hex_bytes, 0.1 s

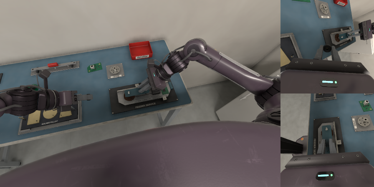R 5 545 309, -67 73 -15, -22 0 98, 13. L -222 496 239, 55 73 41, 83 -54 -16, 27. Base. Head -14 62. Camera 616, 0 89 46, 100 0 0

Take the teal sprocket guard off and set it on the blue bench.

8327FD7C9800800800FFA800800800800800800FFF800800800800800
